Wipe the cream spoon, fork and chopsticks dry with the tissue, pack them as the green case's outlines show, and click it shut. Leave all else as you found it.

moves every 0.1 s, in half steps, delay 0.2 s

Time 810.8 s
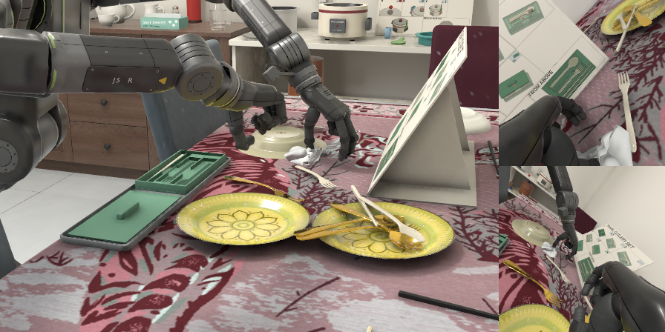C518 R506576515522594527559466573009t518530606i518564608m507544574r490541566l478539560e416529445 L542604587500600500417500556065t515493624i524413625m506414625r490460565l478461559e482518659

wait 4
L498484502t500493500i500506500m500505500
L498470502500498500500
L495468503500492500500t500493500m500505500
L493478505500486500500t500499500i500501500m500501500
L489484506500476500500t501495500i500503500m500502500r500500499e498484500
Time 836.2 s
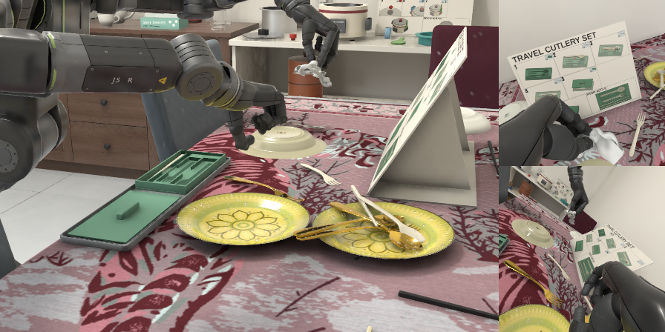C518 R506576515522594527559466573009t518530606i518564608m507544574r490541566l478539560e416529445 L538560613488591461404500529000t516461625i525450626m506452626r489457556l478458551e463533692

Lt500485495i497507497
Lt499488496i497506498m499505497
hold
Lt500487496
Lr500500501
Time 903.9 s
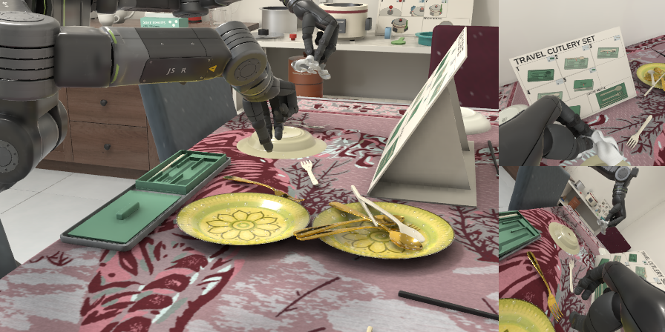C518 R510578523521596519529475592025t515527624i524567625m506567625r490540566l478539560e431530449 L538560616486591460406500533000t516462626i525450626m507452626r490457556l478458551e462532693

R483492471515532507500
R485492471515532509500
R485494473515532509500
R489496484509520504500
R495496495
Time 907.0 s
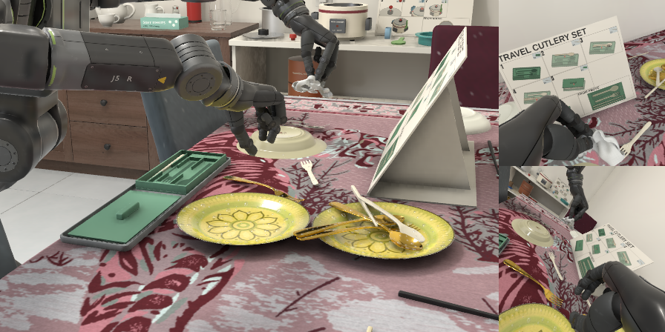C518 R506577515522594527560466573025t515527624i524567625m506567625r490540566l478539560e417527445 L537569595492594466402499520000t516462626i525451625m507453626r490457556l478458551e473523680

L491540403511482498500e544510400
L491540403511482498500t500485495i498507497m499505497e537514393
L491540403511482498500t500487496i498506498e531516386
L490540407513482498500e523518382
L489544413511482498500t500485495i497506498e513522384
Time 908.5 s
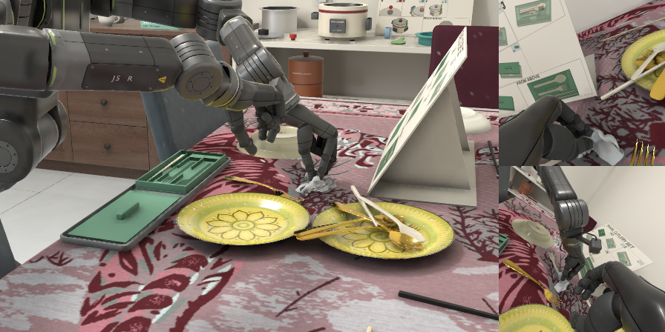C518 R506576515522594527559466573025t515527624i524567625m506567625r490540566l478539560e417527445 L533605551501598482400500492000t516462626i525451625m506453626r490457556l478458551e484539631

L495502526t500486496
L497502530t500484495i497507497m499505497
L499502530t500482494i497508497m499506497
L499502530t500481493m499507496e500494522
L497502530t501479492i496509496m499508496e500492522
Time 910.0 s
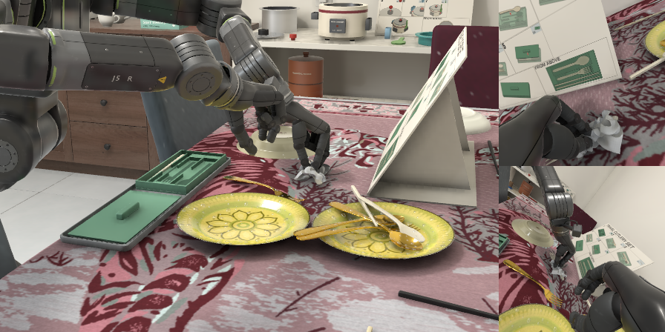C518 R506576515522594527559466573025t515527624i524567625m506567625r490540566l478539560e417527445 L532606569502598482400500492000t516460625i525450626m506453625r490457556l478458551e483538650

L497494528
L497494528
L497494526
L499494526
L497496526
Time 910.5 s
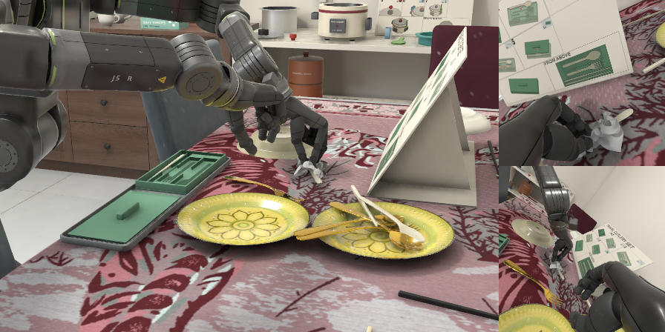C518 R506576515522594527559466573025t515527624i524567625m506567625r490540566l478539560e417527445 L532606576502598482400500492000t517461625i525450626m507453625r490457556l478458551e482536656

L497498528
L495498526
L496490522
L498480514
L499458508e503470507
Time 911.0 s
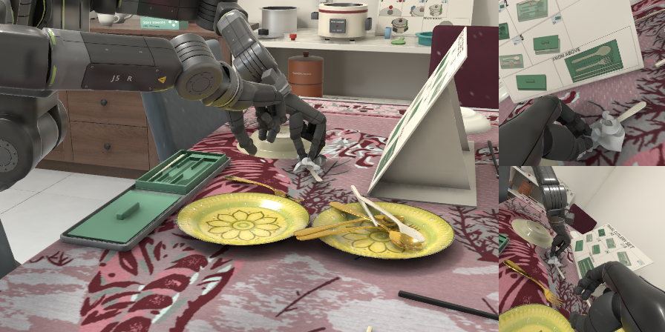C518 R506576515522594527559466573025t515527624i524567625m506567625r490540566l478539560e417527445 L531605582502598482400500492000t517461625i525450626m507453625r490457556l478458551e480535662

L499436504
L500414502
L499402504
L501402518498506502500e491448529
L505412538492512501500e479454549
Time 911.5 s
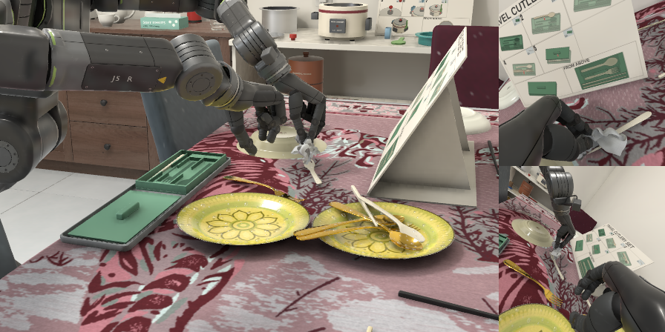C518 R506576515522594527559466573025t515527624i524567625m506567625r490540566l478539560e417527445 L531590584502598482400500492000t517461625i525450626m507453625r490457556l478458551e481526665

L511426563486520501500t499487496m499504498
L514440582481528503500t499488496
L518446593479534504500t499487496
L520448595479534504500t499485495i497508497m500505498
L520448593477534502500t500484494i497509496m500506497
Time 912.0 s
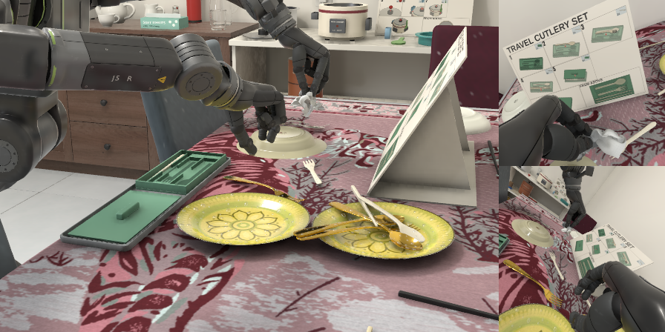C518 R506576515522594527559466573025t515527624i524567625m506567625r490540566l478539560e417527445 L534570597496596472400499509000t517461625i525450626m506453625r490457556l478458551e470519685

L517450586480532500500t499488496i498507497m500504498
L510468557486520500500
hold
L498498502t498487496
Lt498488497
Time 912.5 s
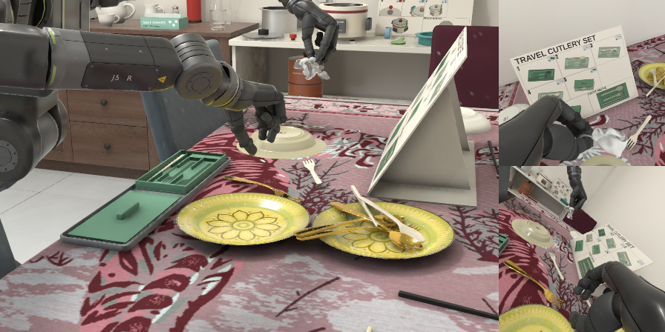C518 R506576515522594526559466573025t515527624i524567625m506567625r490540566l478539560e417527445 L538560616487590459405501533000t518461625i526449626m507453625r490457556l478458551e461522695

hold
Lt498488496
hold
hold
hold
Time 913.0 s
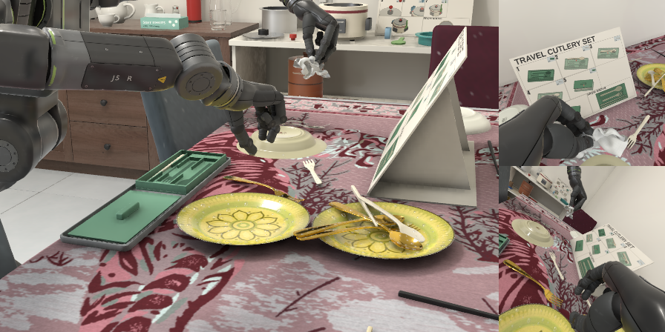C518 R506576515522594526559466573025t515527624i524567625m506567625r490540566l478539560e417527445 L538560616487590459405501533000t518460626i526449626m507452626r490457556l478458551e461521695

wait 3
Le500484500
Le500464498
Le501456496
Le501456494
Le499456494
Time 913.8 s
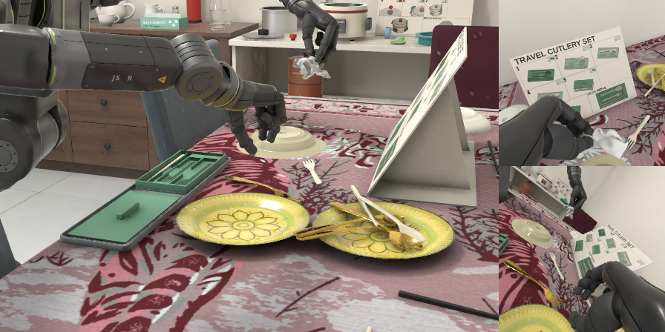C518 R506576515522594526559466573025t515527624i524567625m506567625r490540566l478539560e417527445 L538560616487590459405501533000t518460626i526449626m507453626r490457556l478458551e461516695

Le497454493
Le502454488
Re500502500 Le500458486
Le500460486
hold
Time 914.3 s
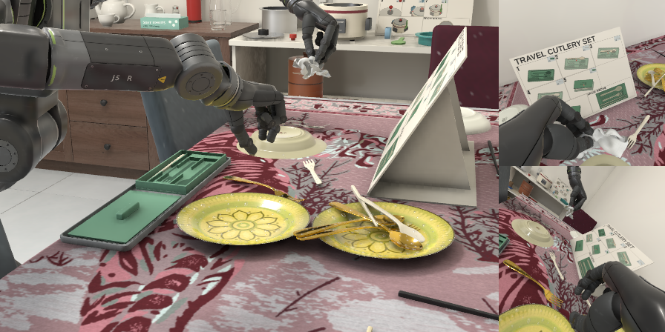C518 R506576515522594526559466573025t515527624i524567625m506567625r490540566l478539560e417527445 L538560616486590459405501533000t518460626i526449626m507453626r490457556l478458551e461504693

hold
hold
hold
hold
L493512484489504506500
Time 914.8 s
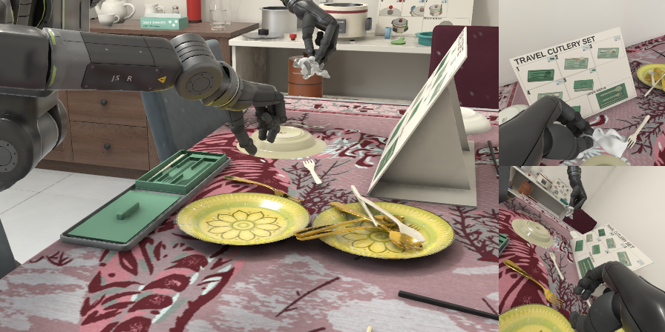C518 R506576515522594526559466573025t515527624i524567625m506567625r490540566l478539560e417527445 L538560616487590459405501533000t518460626i526449626m507453626r490457556l478458551e461501692

L485524469476508512500
L482530462467510514500
L484528463465508514500
L482530462467508514500t498487495i496508497m499506497
L483530460467510514500t498485495i496509497
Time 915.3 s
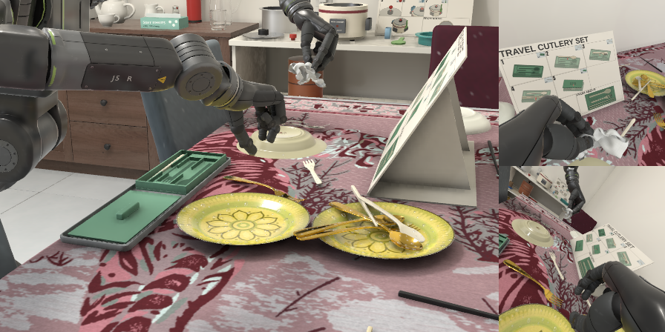C518 R506576515522594526559466573025t515527624i524567625m506567625r490540566l478539560e417527445 L535564609477581446407499538000t518460625i526449626m507453626r490457556l478458551e463514692

L483530458467510514500t498487495i496508497
L483532458467508514500t498488496m498504497
L483532460467508514500m498504498
L484528463469508513500i498506498e502586478
L488518477480506509500
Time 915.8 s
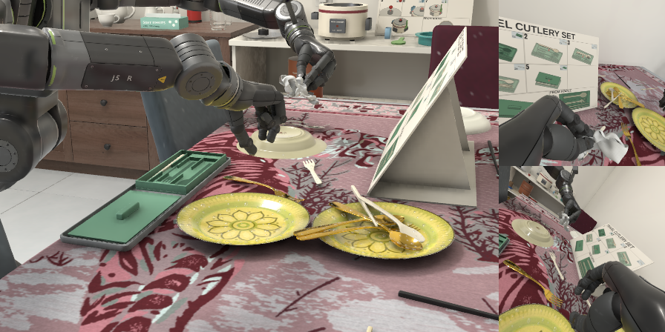C518 R506576515522594526559466573025t515527624i524567625m506567625r490540566l478539560e417527445 L530572597462558428411499546000t517462626i524451625m506454625r490457556l478458551e466533689

L493506493491502503500
hold
hold
hold
hold
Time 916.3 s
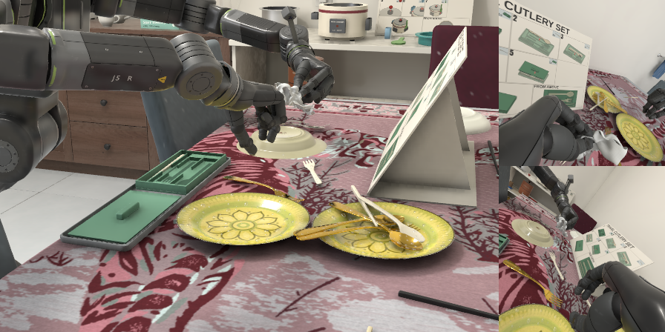C518 R506576515522594527559466573025t515527624i524567625m506567625r490540566l478539560e417527445 L528575593457547423413500549000t517462626i524450626m505454625r490457556l478458551e466541687

hold
hold
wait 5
L498500498515498497500
L501502494530494491500e508462501
L502500490535492488500t499486496m500504498
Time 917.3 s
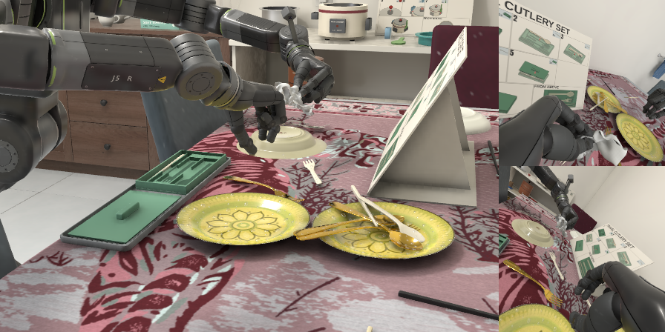C518 R506576515522594526559466573025t515527624i524567625m506567625r490540566l478539560e417527445 L529576593458550424412499548000t517462626i524450626m505454625r490457556l478458551e466540687

L500504490535492488500t499487496m500503498
L500504490535494488500
L499502492537494488500t499485495i498507497m500504497
L499502492537494488500t499487496i498506498m500504498
L502502490535494488500t499486495i498508497e522408457
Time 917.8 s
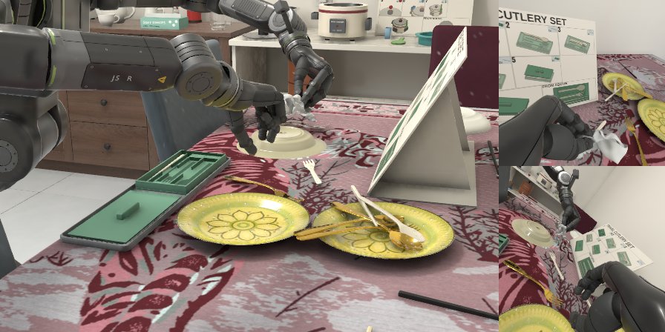C518 R506576515522594527559466573025t515527624i524567625m506567625r490540566l478539560e417527445 L530578591469575442409494541000t517461626i525450626m506454625r490457556l478458551e470523685

L500504490535494488500i497507497e522408445
L500504490537492486500e518424444
L499506492537492488500t499485495i497508497m499505498e516444446
L502504490535494488500t499487496i498507498m499504498e515464448
L502506490535494488500t499488496e515476450
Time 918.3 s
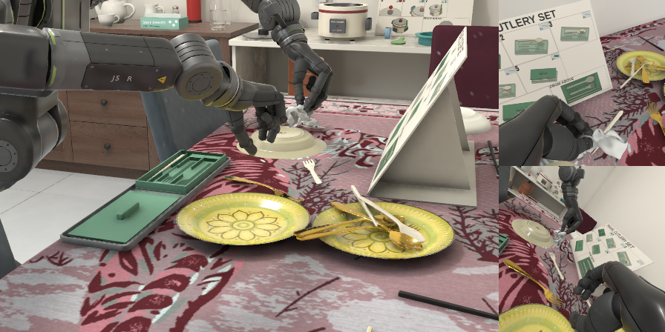C518 R506576515522594527559466573025t515527624i524567625m506567625r490540566l478539560e417527445 L530580589481593468406492533000t517461625i525450626m506453625r490457556l478458551e475503672

L500504490535492488500e516478444
L500506490537492488500e515478440
L500504490535494488500t499486496e515486440
L499504494522496492500t499487496e510500465
hold
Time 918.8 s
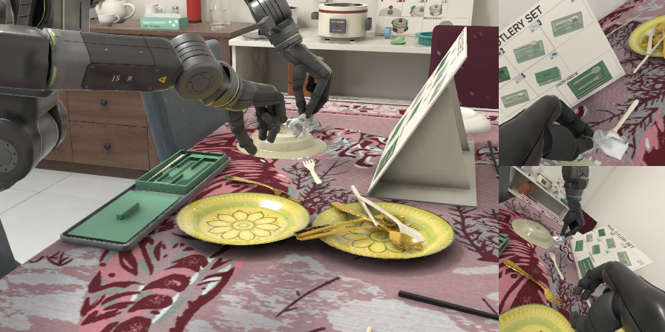C518 R506576515522594527559466573025t515527624i524567625m506567625r490540566l478539560e417527445 L532583587492600498404493525000t517462626i525451625m505454625r490457556l478458551e479498658

hold
hold
hold
hold
hold
L500510500514494502500
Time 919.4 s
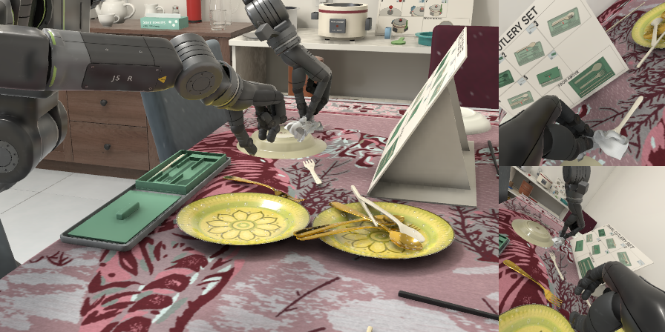C518 R506576515522594527559466573025t515527624i524567625m506567625r490540566l478539560e417527445 L532583587494600501403493524000t517462626i525451625m505454625r490457556l478458551e479498657

L500522498528488503500
L499530496530488503500t499486495e519526438
L499536496526488503500t499487496e518544456
L498548500516492501500e518566479
L498554502e515574497
